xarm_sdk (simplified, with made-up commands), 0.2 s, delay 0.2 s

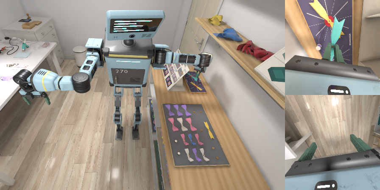R 376 -580 227, 0 0 -100, 0 100 0, 110. L -148 729 104, 0 -1 -100, -43 -90 1, 11. Base. Camera 1056 5 969, -72 10 -69, 6 100 8
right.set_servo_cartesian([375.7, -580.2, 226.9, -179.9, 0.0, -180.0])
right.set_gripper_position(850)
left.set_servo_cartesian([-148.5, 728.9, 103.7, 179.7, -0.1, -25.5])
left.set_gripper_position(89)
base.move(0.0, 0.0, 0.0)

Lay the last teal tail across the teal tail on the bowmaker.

right.set_servo_cartesian([375.9, -580.2, 226.8, -179.8, 0.0, -180.0])
left.set_servo_cartesian([-240.4, 726.1, 100.3, 179.9, 0.0, -28.3])
left.set_gripper_position(60)
base.move(0.2, 0.0, 0.0)
